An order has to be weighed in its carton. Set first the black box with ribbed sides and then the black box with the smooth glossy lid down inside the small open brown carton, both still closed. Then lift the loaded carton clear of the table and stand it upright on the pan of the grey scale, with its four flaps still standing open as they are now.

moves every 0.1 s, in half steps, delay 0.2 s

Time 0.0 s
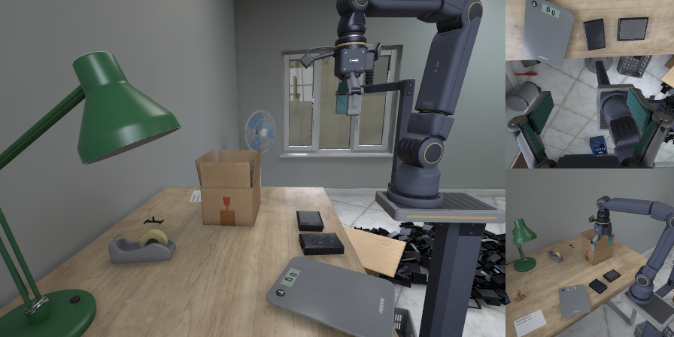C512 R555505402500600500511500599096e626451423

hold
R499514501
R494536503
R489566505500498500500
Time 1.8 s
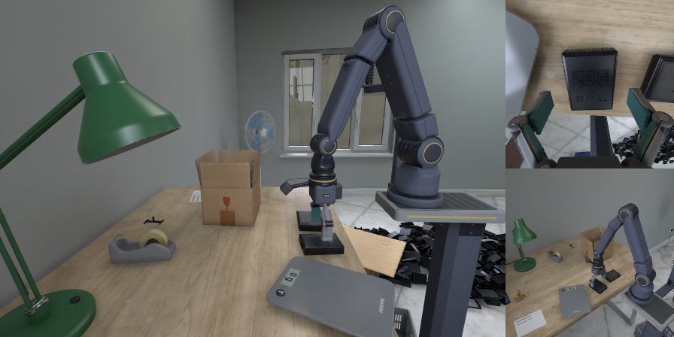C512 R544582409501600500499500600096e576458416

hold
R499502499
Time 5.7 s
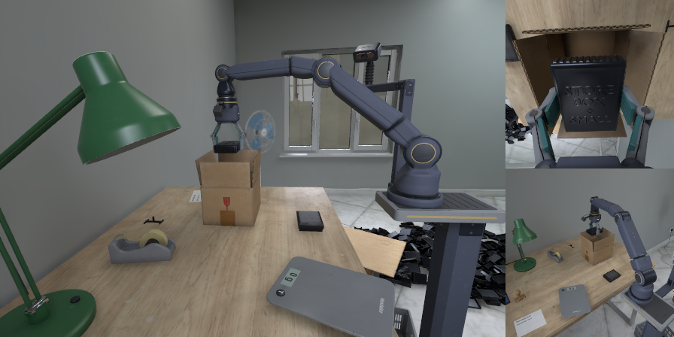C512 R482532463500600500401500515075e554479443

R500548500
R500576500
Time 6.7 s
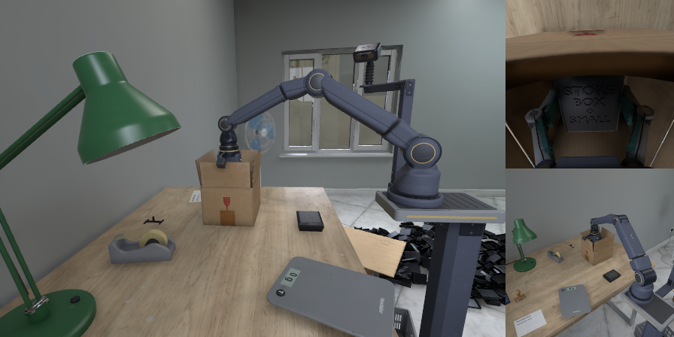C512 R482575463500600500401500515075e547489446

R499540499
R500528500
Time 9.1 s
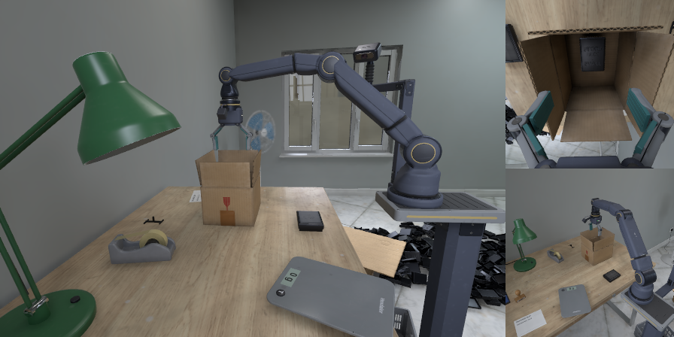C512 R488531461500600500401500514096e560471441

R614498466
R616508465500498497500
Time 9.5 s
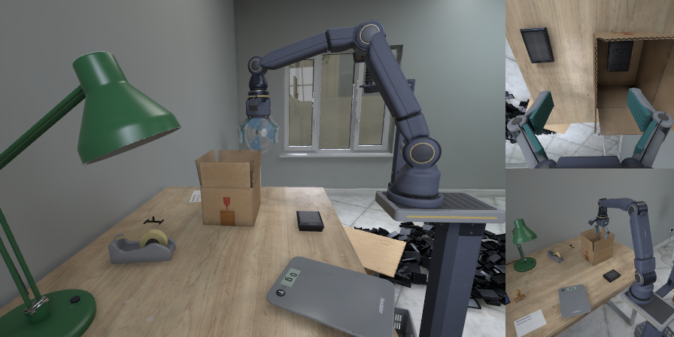C512 R512529454499600500401499513096e583456433

R581578475499498499500
R567596478
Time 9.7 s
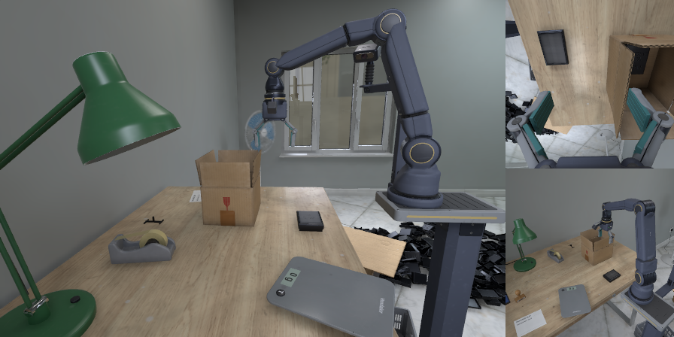C512 R521532451499600501401499513096e588454431

R560604482
R557604485500498500500
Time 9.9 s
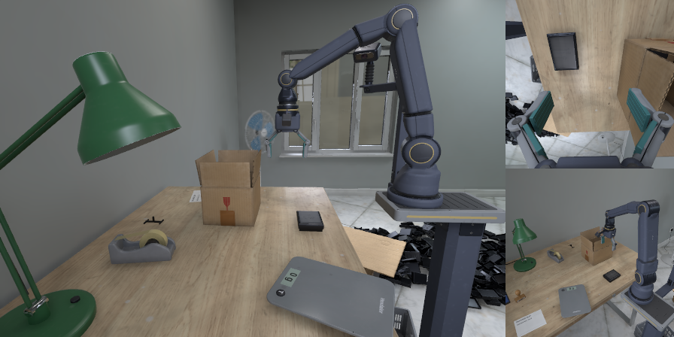C512 R531544448500600500401500512096e594452429

R554604485
R544608486
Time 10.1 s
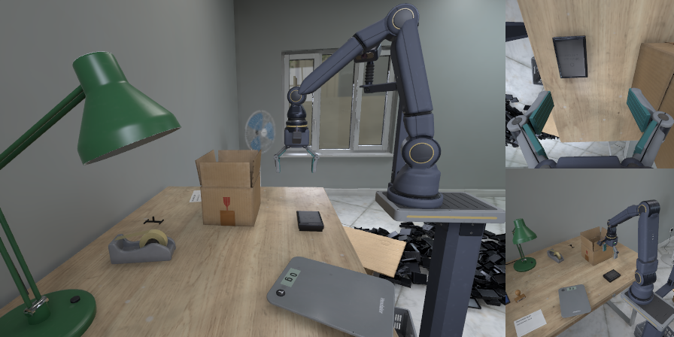C512 R537556446500600500401500511096e593453429

R531606490
R517586495
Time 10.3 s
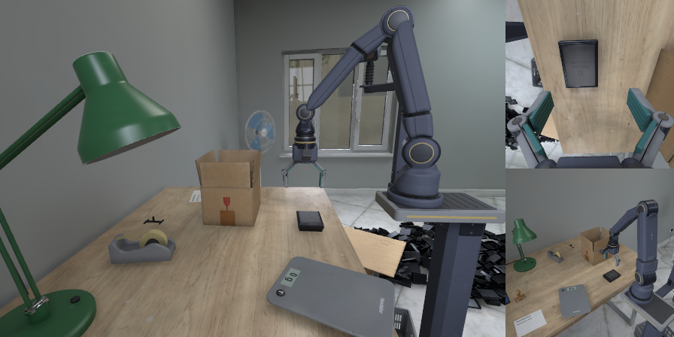C512 R542568445500600500401500511096e589454432

R506558497500498500500
R501530499
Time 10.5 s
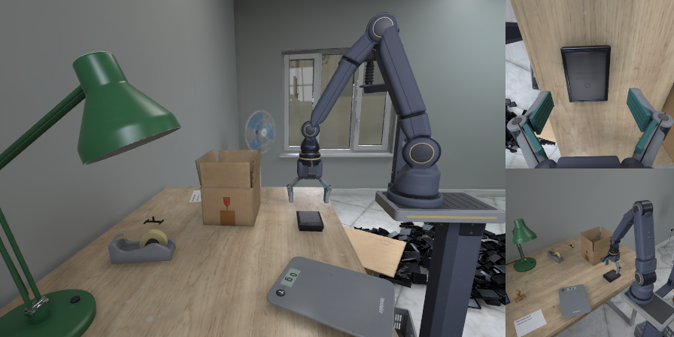C512 R544578444500600500401500511096e581457435

hold
hold
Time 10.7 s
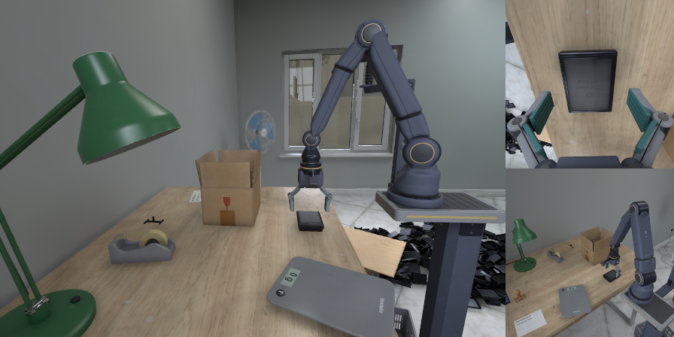C512 R545582444500600500401500510096e578459436

hold
R500514500500502500500
R500528500
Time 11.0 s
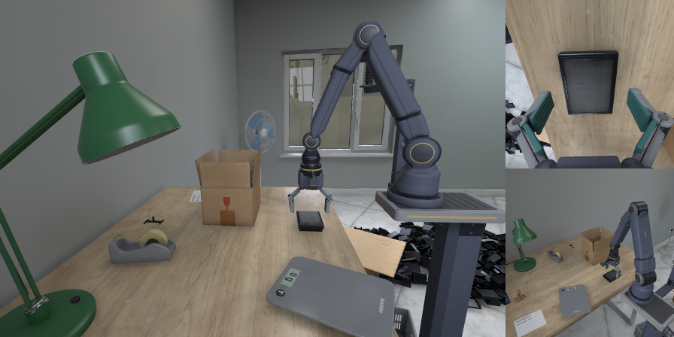C512 R545582444500600500401500510096e578459436

R501532501
R501528501500502500473
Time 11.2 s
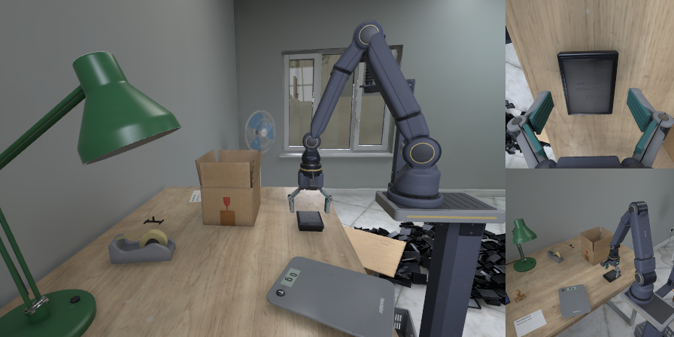C512 R545584444500600500401500511096e575460437

R500522500
R500518500
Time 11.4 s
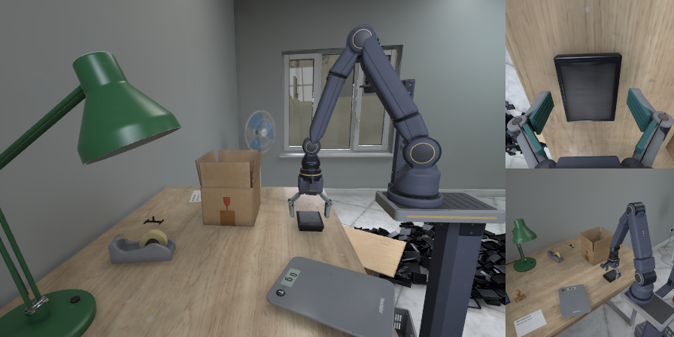C512 R545588444500600500401500511096e572462438

R500510500
hold
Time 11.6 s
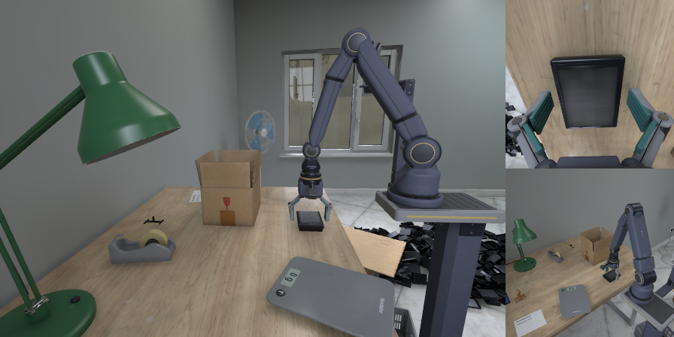C512 R545590444500600500401500512096e570464438

hold
hold
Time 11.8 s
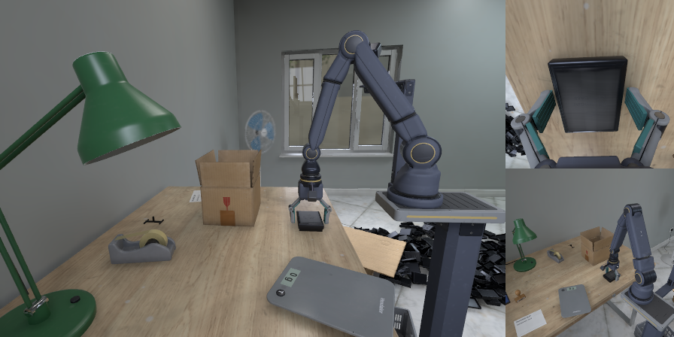C512 R545591444500600500401500512085e570464438

hold
hold
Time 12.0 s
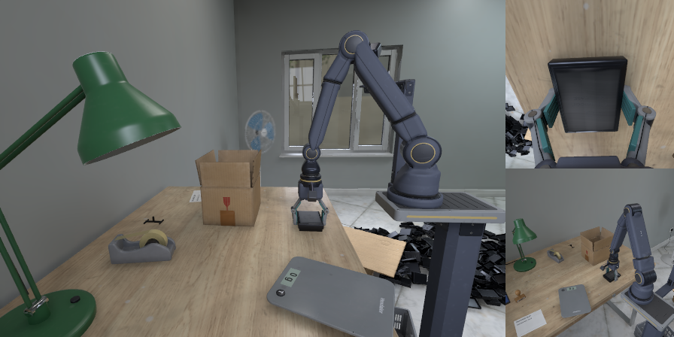C512 R545591444500600500401500512075e570464438

R500484500500500500492
R496464501
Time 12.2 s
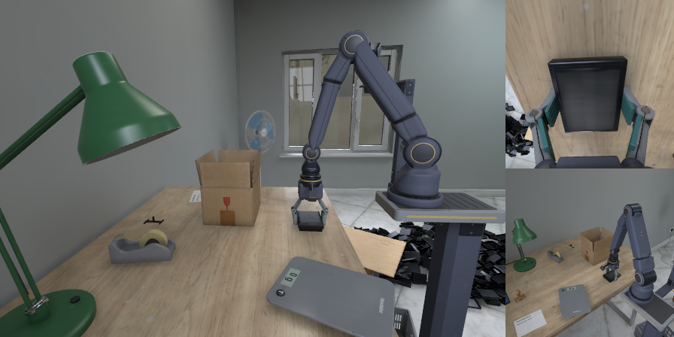C512 R545591444500600500401500512075e570464438

R487438504
R476412506
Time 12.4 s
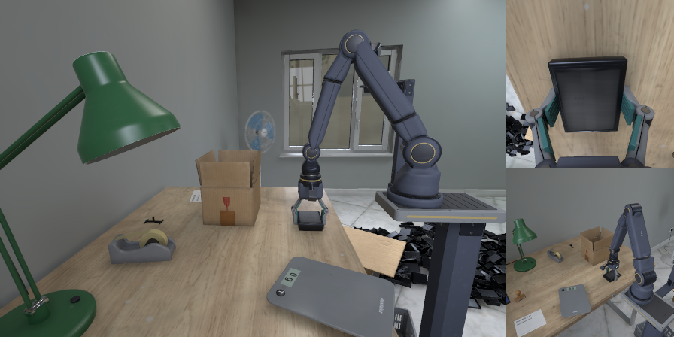C512 R545588444500600500401500512075e573461437

R466394510
R457386513
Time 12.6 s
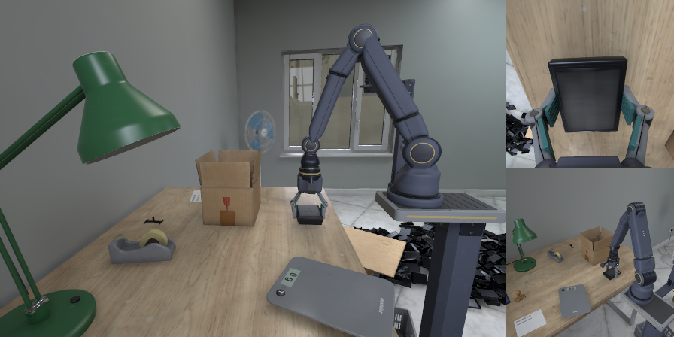C512 R543581445500600500401500512075e581457435

R453382514
R450380514500502500500
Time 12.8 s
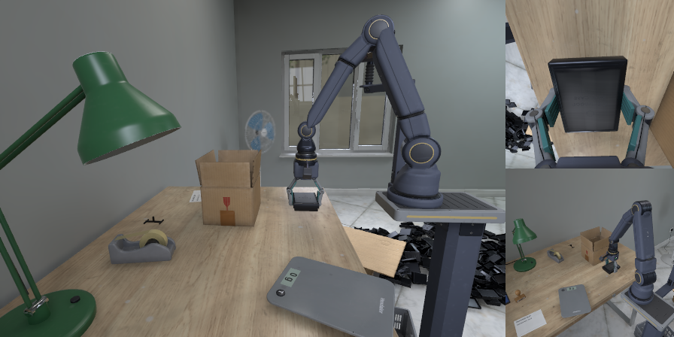C512 R539568446500600500401500512075e588454432

R446384515
R439390519500502500500
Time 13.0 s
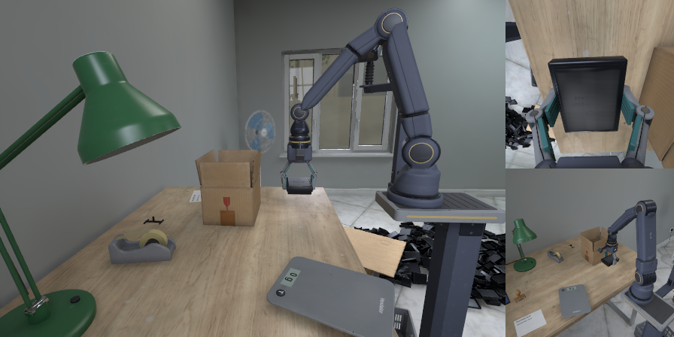C512 R534555447500600500401500512075e592453430

R421406525
R403426528499502499500
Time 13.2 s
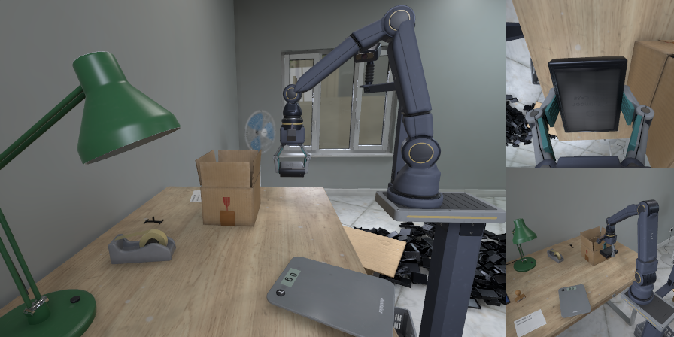C512 R528543449499600500401499513075e592453430

R389456534
R379480538500502500500
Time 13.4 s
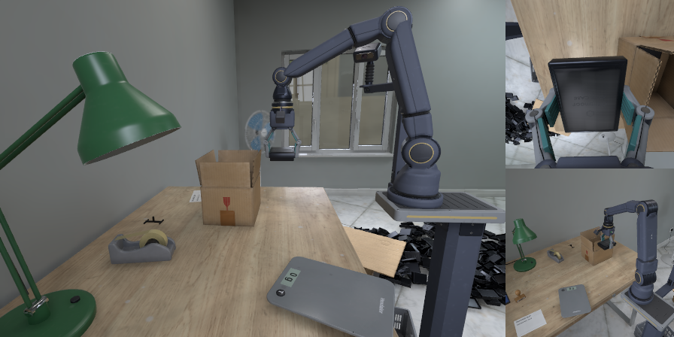C512 R519533452500600500401500514075e585455433

R379498538501502501500
R383508536
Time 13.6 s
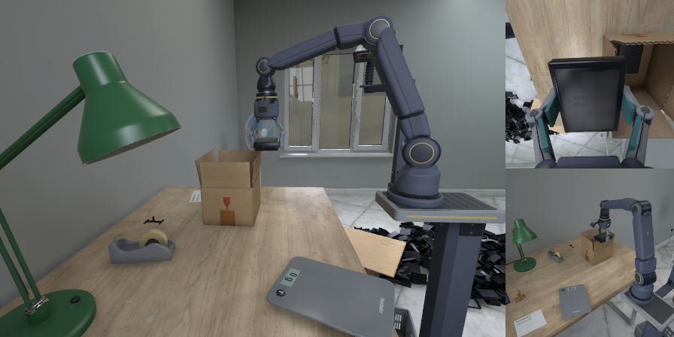C512 R506528456501600499401501514075e574461438

R407520527
R439528519
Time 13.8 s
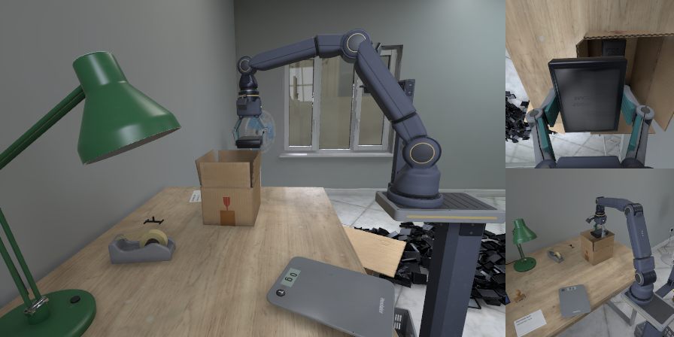C512 R497528459501600500401501515075e568465440

R469522510
R487510504
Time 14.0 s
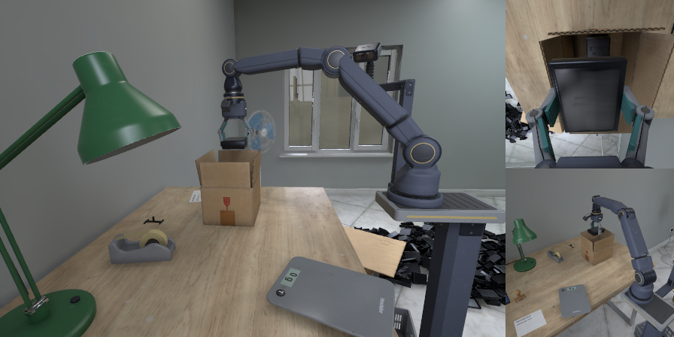C512 R485530462501600500401501515075e555477443

hold
R500500500
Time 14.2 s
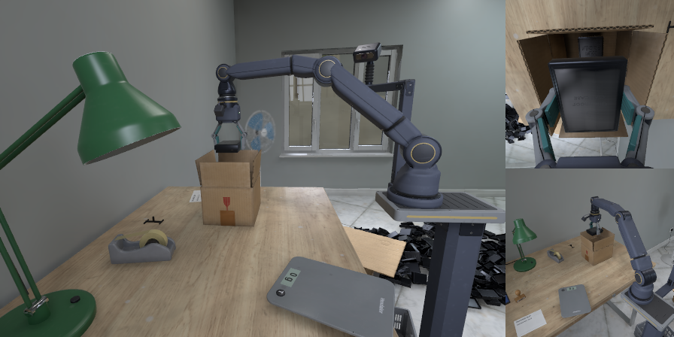C512 R482532463500600500401500515075e554478443

R500502500
R500522500
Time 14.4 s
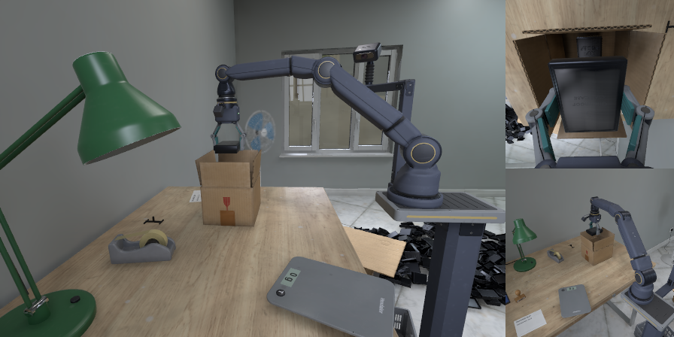C512 R482532463500600500401500515075e554478443

R500548500
R500580500
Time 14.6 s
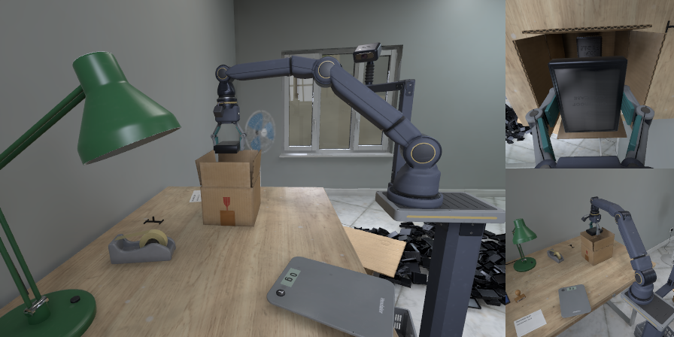C512 R482534463500600500401500515075e554478443

R500606500
R500620500e483520502
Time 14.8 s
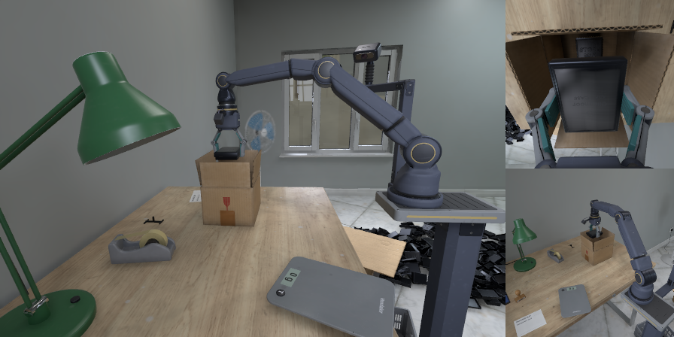C512 R482543463500600500401500515075e554479444

R500620500e477528502
R500608500
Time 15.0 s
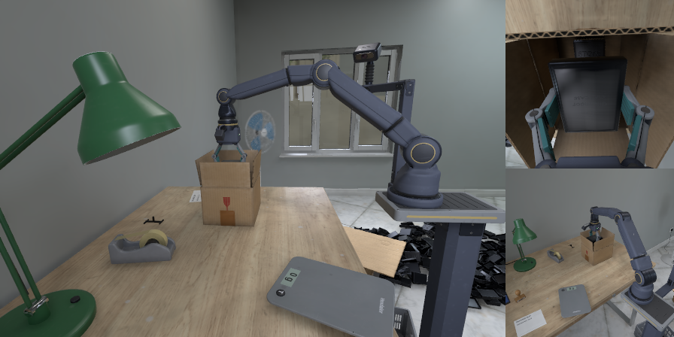C512 R482556463500600500401500515075e552481444

R500590500
R501568501
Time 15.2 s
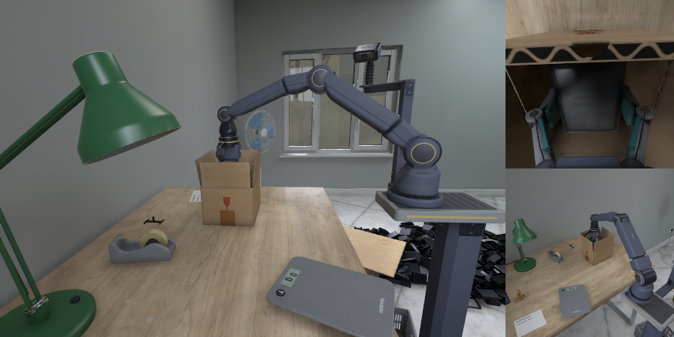C512 R482568463500600500401500515075e549485445

R501550501
R500536500
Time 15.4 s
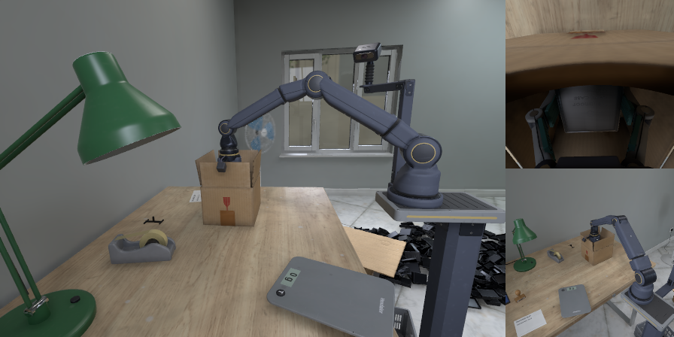C512 R482576463500600500401500515075e547488446

R500524500500500500514
R500514500
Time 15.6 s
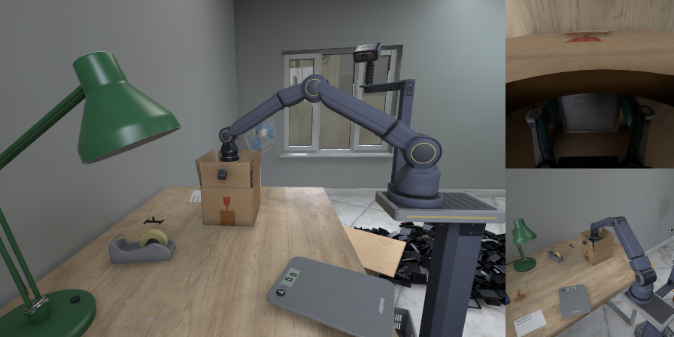C512 R482581463500600500401500515075e546490446

R500508500
hold
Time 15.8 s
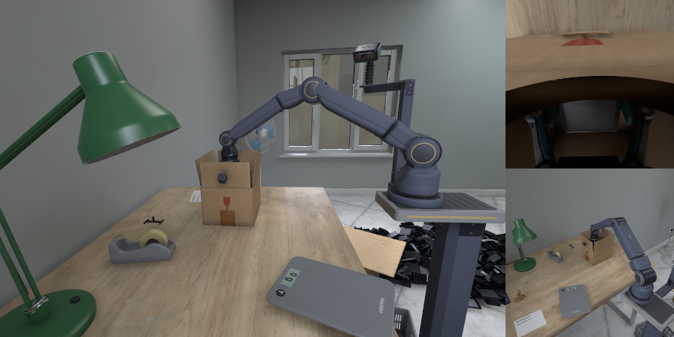C512 R482582463500600500401500515075e546490446

hold
hold
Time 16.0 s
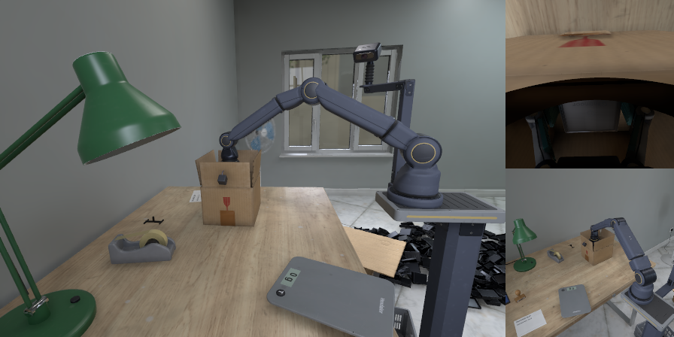C512 R482583463500600500401500515076e546491446

R500500500
hold
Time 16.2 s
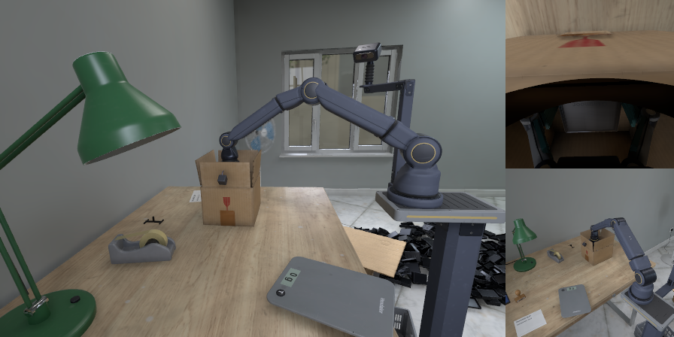C512 R482583463500600500401500515089e546491446

hold
R500476500
R500446500500500500460
